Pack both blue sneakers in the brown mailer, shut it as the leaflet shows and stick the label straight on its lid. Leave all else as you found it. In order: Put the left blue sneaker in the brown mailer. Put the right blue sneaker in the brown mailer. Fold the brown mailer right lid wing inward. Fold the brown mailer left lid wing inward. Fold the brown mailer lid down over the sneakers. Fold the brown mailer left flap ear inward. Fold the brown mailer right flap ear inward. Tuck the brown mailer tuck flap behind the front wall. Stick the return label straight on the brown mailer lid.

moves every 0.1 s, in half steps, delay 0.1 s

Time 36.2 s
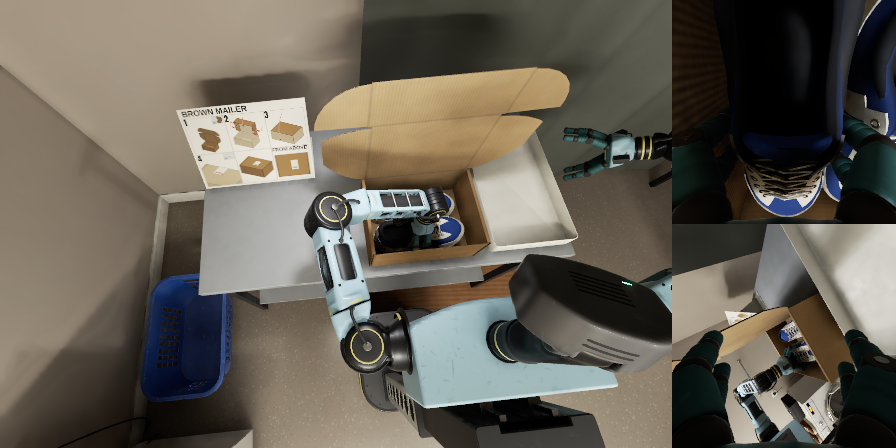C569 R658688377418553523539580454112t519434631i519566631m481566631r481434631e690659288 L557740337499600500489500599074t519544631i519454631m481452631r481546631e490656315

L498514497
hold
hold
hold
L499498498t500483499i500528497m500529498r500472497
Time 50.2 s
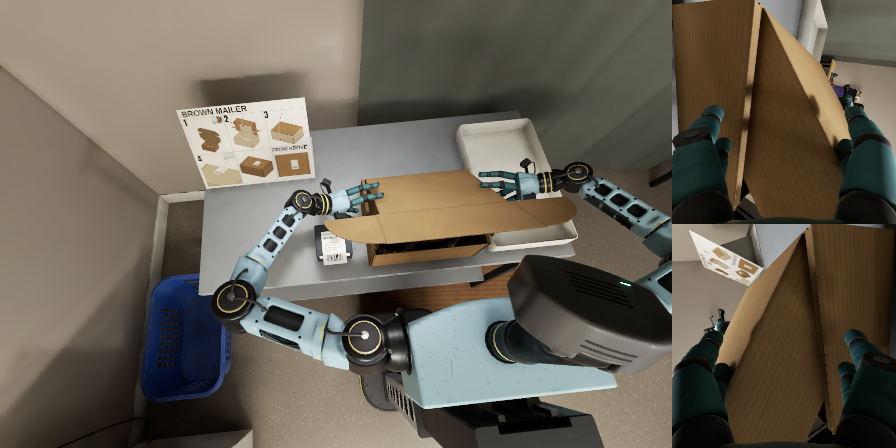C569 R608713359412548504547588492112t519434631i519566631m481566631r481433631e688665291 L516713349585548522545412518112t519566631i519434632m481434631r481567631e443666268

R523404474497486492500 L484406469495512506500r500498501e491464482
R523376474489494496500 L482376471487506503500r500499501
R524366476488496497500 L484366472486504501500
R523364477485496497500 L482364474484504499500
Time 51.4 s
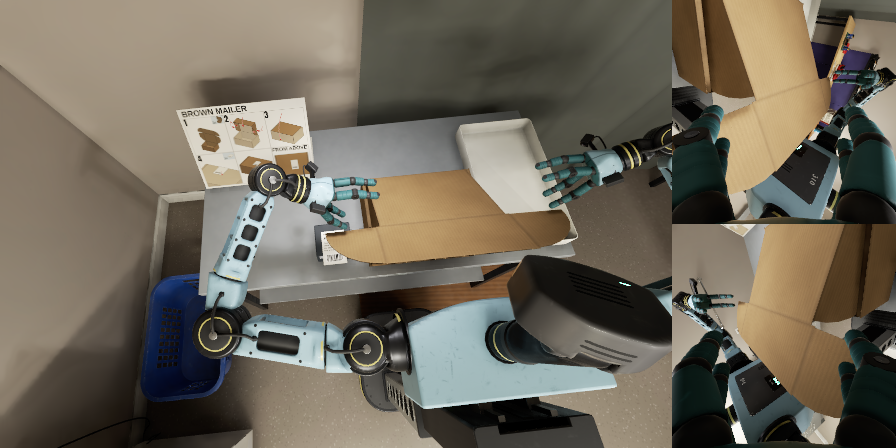C569 R623663338418554481557581487112t519434631i519566631m481566631r481433631e693656279 L506663325584554499553419525112t519566631i519434632m481434631r481566632e441655255

hold
R502496496
hold
hold
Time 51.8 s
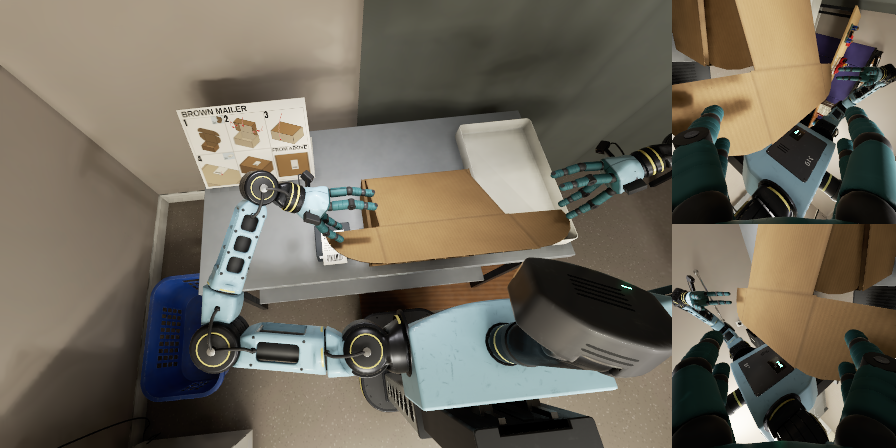C569 R626659331419554477558580485112t519434631i519566631m481566631r481433631e694656276 L504659318584554494553420528112t519566631i519434632m481434631r481566632e440655251

hold
hold
R501498494 L499498496
L499498496
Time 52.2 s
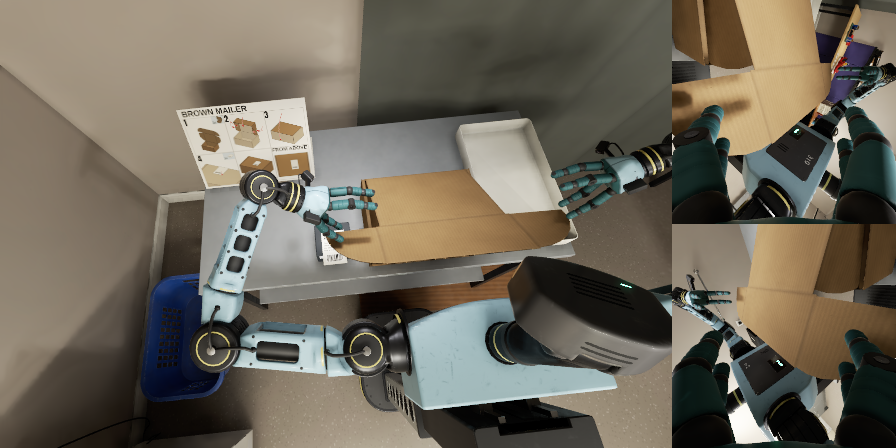C569 R626659331419554477558580484112t519434631i519566631m481566631r481433631e694656276 L504659318584554494553420528112t519566631i519434632m481434631r481566632e440655251

hold
hold
hold
R500498497
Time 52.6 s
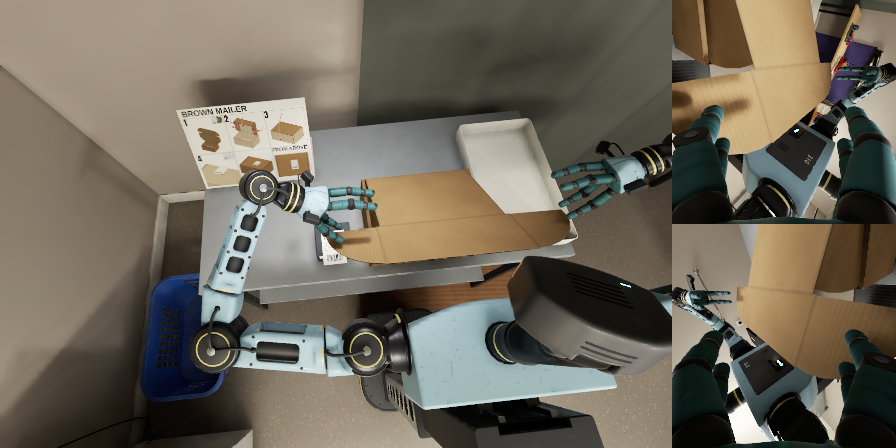C569 R626659331419554476558580484112t519434631i519566631m481566631r481433631e694656275 L504659317584554494553420528112t519566631i519434632m481434631r481566632e440655251

hold
R501504494 L501506494
R503528478 L502530476
R506554459 L502554458
R508574448 L502572448
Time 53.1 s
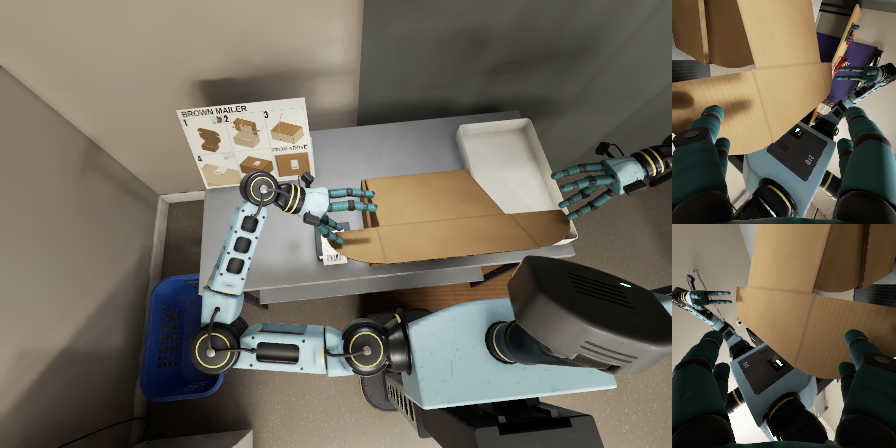C569 R626661330419554476558580484112t519434631i519566631m481566631r481433631e694656274 L504661317584554494553420528112t519566631i519434632m481434631r481566632e440656249

R511582446 L501582443
R511586449 L501586449
R512588453 L500588452
R510588457 L500588454
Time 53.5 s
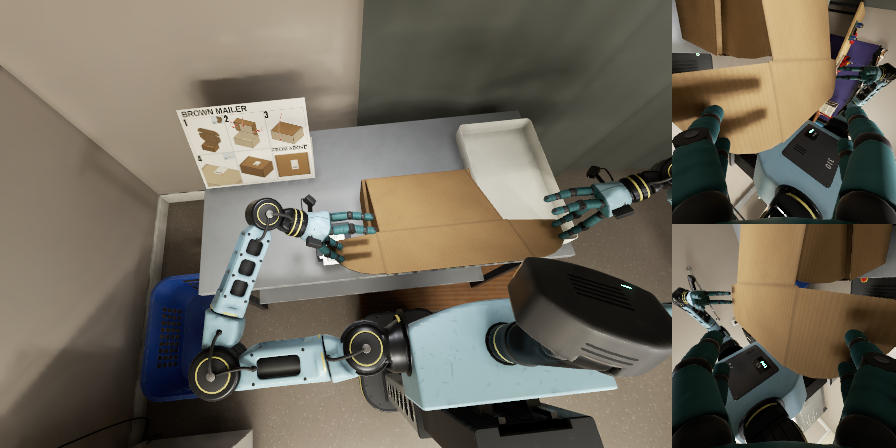C569 R627674321419553477557580484112t519434631i519566631m481566631r481433631e695655262 L505674308584554494553420528112t519566631i519434632m481434631r481566632e441657238

R509590460 L500590457
R510592464 L499592463
R509594470e498502481 L498594468e508504474
R509596475 L498596474i500500499r500500499
